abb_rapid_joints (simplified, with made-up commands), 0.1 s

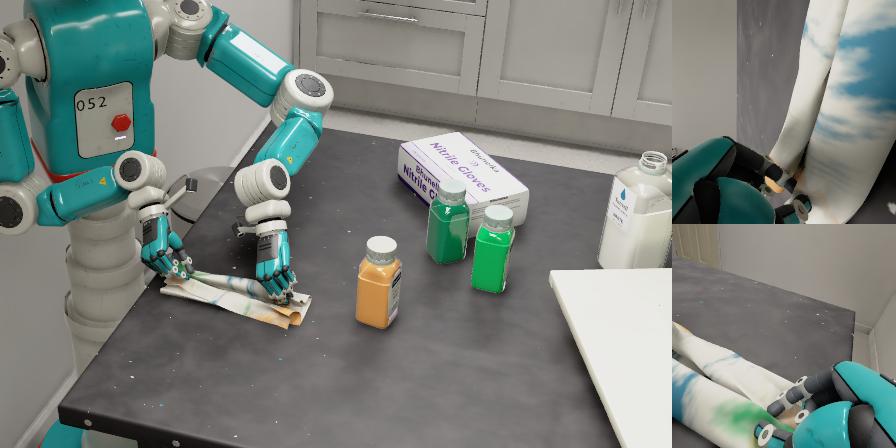R joints 17 5 -53 115 -29 -88 110, 331 27 18, 43 49 -76, 69 -72 -7, 0, tips 11 25 81, 11 36 81, 4 29 44, -7 27 40, -14 27 36. L joints 65 41 -76 92 34 -54 5, 449 130 19, 32 39 -86, -69 72 7, 0, tips 10 -25 81, 11 -36 82, 4 -29 46, -6 -27 41, -14 -26 37. Torso joints 296. Camera 1472 -399 888, -72 43 -54, 49 87 3
T_ROB_R: MoveAbsJ [17.3,5.4,-53.3,115.0,-28.9,-88.1,109.9], v10, fine, tool0;
T_ROB_R: g_MoveTo 0.0;
T_ROB_R: Set_thumb [10.7,24.6,80.7];
T_ROB_R: Set_index [11.1,35.8,80.8];
T_ROB_R: Set_middle [4.2,28.7,44.4];
T_ROB_R: Set_ring [-6.7,27.4,39.7];
T_ROB_R: Set_little [-14.4,26.7,35.7];
T_ROB_L: MoveAbsJ [65.4,40.6,-75.5,92.4,33.5,-53.6,5.3], v10, fine, tool0;
T_ROB_L: g_MoveTo 0.0;
T_ROB_L: Set_thumb [10.3,-24.8,80.6];
T_ROB_L: Set_index [11.2,-35.6,81.5];
T_ROB_L: Set_middle [4.5,-29.2,46.2];
T_ROB_L: Set_ring [-6.1,-26.8,41.1];
T_ROB_L: Set_little [-13.8,-26.2,37.0];
Set_torso [296.4];

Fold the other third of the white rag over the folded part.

T_ROB_R: MoveAbsJ [17.5,5.3,-53.1,115.3,-28.7,-88.5,109.5], v20, fine, tool0;
T_ROB_R: Set_thumb [10.6,25.7,80.3];
T_ROB_R: Set_index [11.1,35.0,80.4];
T_ROB_R: Set_middle [4.1,28.6,44.0];
T_ROB_R: Set_ring [-6.7,27.7,39.7];
T_ROB_R: Set_little [-14.3,26.9,35.7];
T_ROB_L: MoveAbsJ [65.7,40.7,-75.4,92.7,33.9,-53.9,5.2], v20, fine, tool0;
T_ROB_L: Set_thumb [10.4,-26.3,80.7];
T_ROB_L: Set_index [11.2,-33.6,81.5];
T_ROB_L: Set_middle [4.5,-29.2,44.2];
T_ROB_L: Set_ring [-6.1,-26.9,39.8];
T_ROB_L: Set_little [-13.7,-26.2,36.9];
